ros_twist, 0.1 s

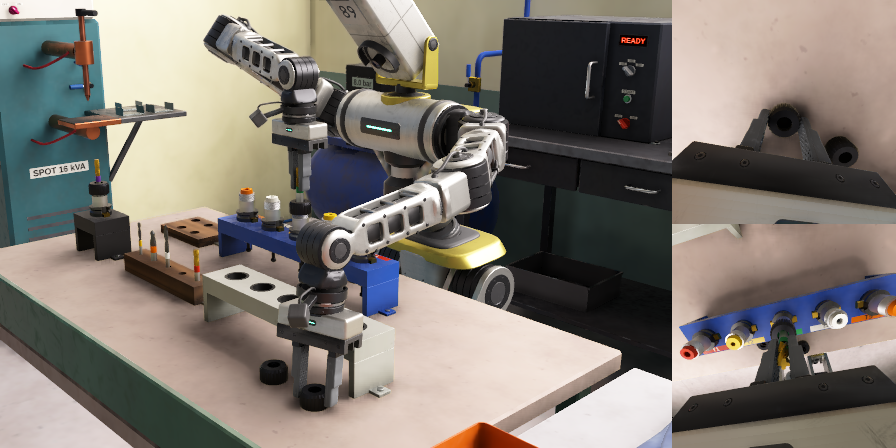R 314 -1 194, 0 0 -100, 4 -100 0, 13. L 604 417 18, 12 4 -99, 31 -95 0, 41. Base. Camera 1236 1234 561, -61 -74 -28, -77 63 0

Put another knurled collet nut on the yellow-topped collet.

right_twist: {linear: {x: 0.001, y: 0.001, z: -0.048}, angular: {x: 0.00, y: 0.00, z: 0.00}}
right_gripper: {position: 0.000}
left_twist: {linear: {x: 0.000, y: 0.000, z: 0.000}, angular: {x: 0.00, y: 0.00, z: 0.00}}
left_gripper: {position: 0.031}
cmd_vel: {linear: {x: 0.000, y: 0.000}, angular: {z: 0.00}}
